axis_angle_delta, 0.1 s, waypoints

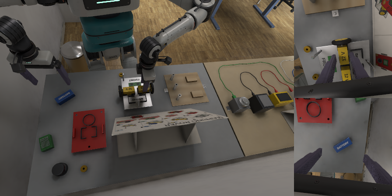R 340 -330 161, 0 0 -100, -31 -95 0, 128. L 449 75 96, 0 0 -100, 98 -19 0, 41. Base. Camera 813 -123 736, -40 25 -88, 37 93 10

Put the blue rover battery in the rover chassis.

right position: 0.0 0.0 -2.8; rotation: 0.00 0.00 1.00 13.5; gripper: 12.0
left position: -0.7 1.8 4.0; rotation: -0.79 -0.43 -0.43 0.4
base: 0.0 0.0 0.1
